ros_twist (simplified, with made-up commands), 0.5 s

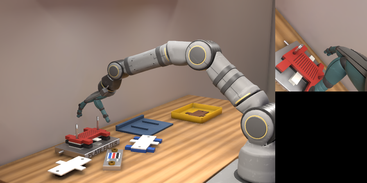R 669 23 910, 0 0 -100, 100 6 0, 81, tips 12 -25 95, 18 102 97, 4 104 96. Base. Camera -305 1116 1337, 57 -79 -22, -81 -58 0

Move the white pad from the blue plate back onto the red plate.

twist: {linear: {x: -0.158, y: -0.152, z: -0.007}, angular: {x: -0.06, y: -0.03, z: 0.30}}
gripper: {position: 0.081}
thumb: {thumb_x: 0.003, thumb_y: 0.001, thumb_z: -0.001}
index: {index_x: 0.000, index_y: 0.000, index_z: 0.000}
middle: {middle_x: 0.000, middle_y: 0.000, middle_z: 0.000}
cmd_vel: {linear: {x: 0.000, y: 0.000}, angular: {z: 0.000}}
